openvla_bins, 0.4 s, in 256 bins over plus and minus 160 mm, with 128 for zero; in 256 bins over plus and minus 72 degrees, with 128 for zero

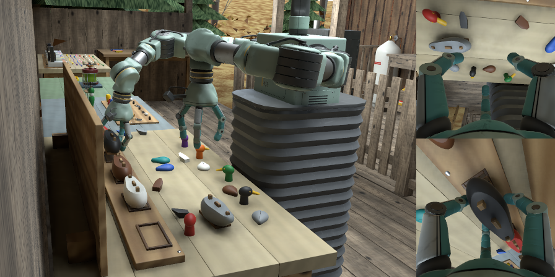R -317 17 1465, -20 94 28, -76 -33 56, 64, tips 0 -38 147, 38 22 146, -32 19 146. L -24 -3 1151, -4 96 28, -82 -19 54, 88, tips 0 52 147, 45 -26 147, -45 -26 147. Base. Camera 507, 4 -96 -28

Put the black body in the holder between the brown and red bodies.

128 131 129 128 128 128 88 128 128 128 128 128 128 128 128 128 128 128 128 128 128 128 159 128 128 128 128 128 128 128 128 128 128 128 128
